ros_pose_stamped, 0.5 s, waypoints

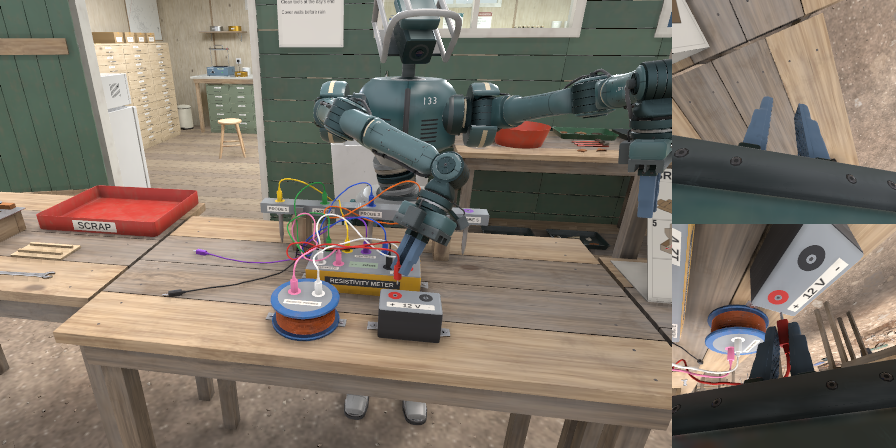R 616 2 132, 40 -40 -83, 71 70 0, 12. L 599 412 272, 9 14 -99, 82 -57 -1, 26. Base. Camera 1355 -17 539, -91 -13 -40, -15 99 0
right_pose: {position: {x: 0.6161, y: 0.0020, z: 0.1321}, orientation: {x: 0.367, y: 0.882, z: -0.113, w: 0.273}}
right_gripper: {position: 0.0118}
left_pose: {position: {x: 0.5988, y: 0.4122, z: 0.2715}, orientation: {x: -0.882, y: -0.464, z: -0.072, w: 0.041}}
left_gripper: {position: 0.0258}
base: {forward: 0.0000, left: 0.0000, turn_left: 0.000}

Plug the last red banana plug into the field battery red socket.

right_pose: {position: {x: 0.6155, y: 0.0021, z: 0.1207}, orientation: {x: 0.368, y: 0.882, z: -0.112, w: 0.272}}
right_gripper: {position: 0.0000}
left_pose: {position: {x: 0.5987, y: 0.4123, z: 0.2715}, orientation: {x: -0.882, y: -0.464, z: -0.072, w: 0.041}}
base: {forward: 0.0000, left: -0.0002, turn_left: 0.000}
